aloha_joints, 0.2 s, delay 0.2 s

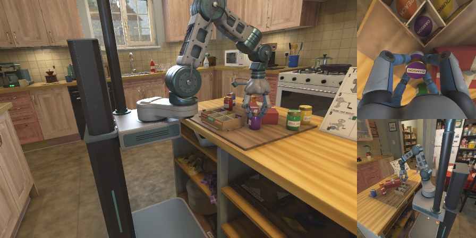R joints 56 -53 16 115 0 49 -6, 499 -158 88, 0 0 -100, 100 4 0, 45, tips 0 -32 157, 32 0 157, 0 32 157, -32 0 157. Torso joints 579. Base. Camera -132 -802 365, 34 88 -32, 92 -38 -6
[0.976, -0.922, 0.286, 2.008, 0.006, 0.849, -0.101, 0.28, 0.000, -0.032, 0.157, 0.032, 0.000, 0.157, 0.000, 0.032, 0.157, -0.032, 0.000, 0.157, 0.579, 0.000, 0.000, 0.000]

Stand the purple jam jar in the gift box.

[0.956, -0.911, 0.166, 1.964, 0.008, 1.013, -0.095, 0.19, 0.000, -0.018, 0.151, 0.010, 0.000, 0.148, 0.000, 0.009, 0.147, -0.010, 0.000, 0.147, 0.579, 0.000, 0.000, 0.000]
